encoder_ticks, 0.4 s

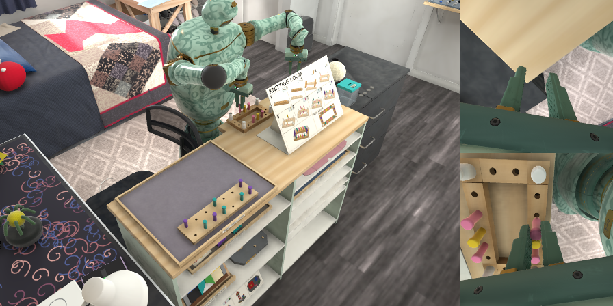R joints 125 18 -105 136 124 -83 40, 300 -50 74, 0 1 -100, -99 -12 0, 14. L joints 100 82 -78 136 138 -120 -144, 358 332 101, -1 0 -100, -86 -50 0, 28. Torso joints 235. Base. Camera 1181 -1167 1050, -48 56 -67, 77 64 -2
3467,2256,858,3600,3454,1108,2508,14,3186,2981,1165,3597,3620,678,410,28,235,0,0,2048

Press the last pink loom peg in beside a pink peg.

3446,2253,840,3602,3417,1115,2516,0,3186,2980,1165,3597,3620,678,410,28,235,0,0,2048
